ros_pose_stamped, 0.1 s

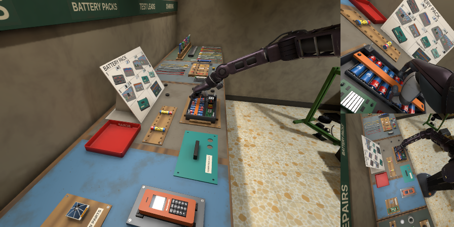R 535 -396 842, 2 1 -100, 97 23 3, 13, tips 14 22 90, 14 58 92, 5 37 54, -8 36 48, -19 35 44. Base. Camera 302 339 1266, 40 -74 -54, -88 -47 -1
pose: {position: {x: 0.5352, y: -0.3959, z: 0.8419}, orientation: {x: 0.622, y: 0.783, z: 0.011, w: 0.006}}
gripper: {position: 0.0131}
thumb: {thumb_x: 0.0136, thumb_y: 0.0220, thumb_z: 0.0896}
index: {index_x: 0.0141, index_y: 0.0582, index_z: 0.0916}
middle: {middle_x: 0.0054, middle_y: 0.0372, middle_z: 0.0542}
ring: {ring_x: -0.0080, ring_y: 0.0356, ring_z: 0.0480}
little: {little_x: -0.0186, little_y: 0.0348, little_z: 0.0437}
base: {forward: 0.0000, left: 0.0000, turn_left: 0.000}

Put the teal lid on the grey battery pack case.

pose: {position: {x: 0.5358, y: -0.3956, z: 0.8720}, orientation: {x: 0.622, y: 0.783, z: 0.011, w: 0.006}}
gripper: {position: 0.0152}
thumb: {thumb_x: 0.0141, thumb_y: 0.0198, thumb_z: 0.0905}
index: {index_x: 0.0138, index_y: 0.0592, index_z: 0.0916}
middle: {middle_x: 0.0054, middle_y: 0.0372, middle_z: 0.0592}
ring: {ring_x: -0.0081, ring_y: 0.0346, ring_z: 0.0529}
little: {little_x: -0.0176, little_y: 0.0328, little_z: 0.0477}
